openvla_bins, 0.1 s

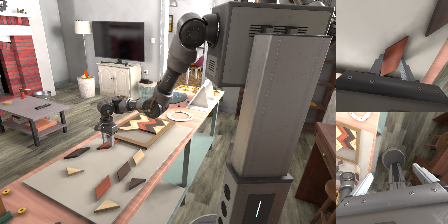R 349 -319 1003, -4 93 38, 100 0 9, 110. L -332 175 1107, -4 93 38, -88 -21 43, 43. Base. Camera 621, 4 -93 -38

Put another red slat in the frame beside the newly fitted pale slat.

128 128 128 128 128 128 255 128 126 127 128 128 128 86 128 128 128
